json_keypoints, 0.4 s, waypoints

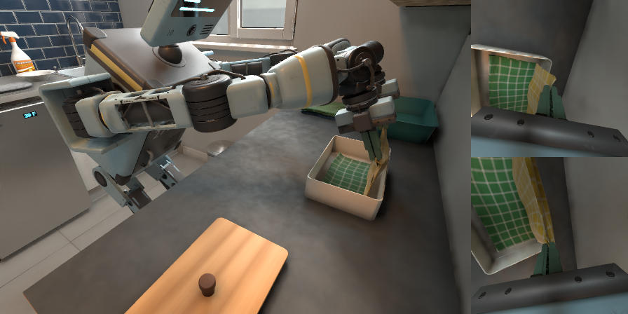R 740 -25 161, 46 -5 -89, 88 -11 46, 2. L 768 187 157, 46 -6 -89, 88 -13 46, 2. Base. Camera 650 -590 436, -38 77 -51, 90 44 -1
{"right": {"points": [685.1, -19.0, 267.2, 730.5, -24.1, 155.7, 749.5, -26.4, 165.7]}, "left": {"points": [712.6, 194.1, 263.8, 777.3, 185.6, 162.5, 757.9, 188.5, 152.3]}, "base": [0.0, 0.0, 0.000]}

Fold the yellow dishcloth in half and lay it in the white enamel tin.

{"right": {"points": [675.8, -16.9, 227.8, 715.4, -22.1, 114.2, 733.5, -24.3, 122.4]}, "left": {"points": [703.5, 195.2, 224.5, 761.4, 188.0, 119.1, 742.5, 190.9, 110.6]}, "base": [-0.1, 0.0, 0.000]}
